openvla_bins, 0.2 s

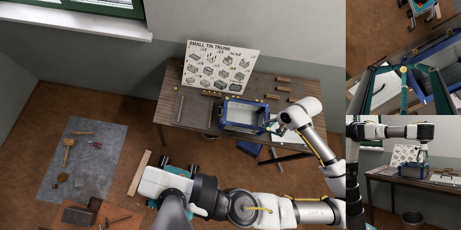R 533 78 950, 1 36 93, -31 -89 34, 14, tips 0 -13 199, 12 7 199, -11 8 199. Base. Camera 1053, -1 -36 -93

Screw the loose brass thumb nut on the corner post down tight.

128 128 128 129 159 208 1 128 128 128 128 128 128 128 128 128 128 128 128
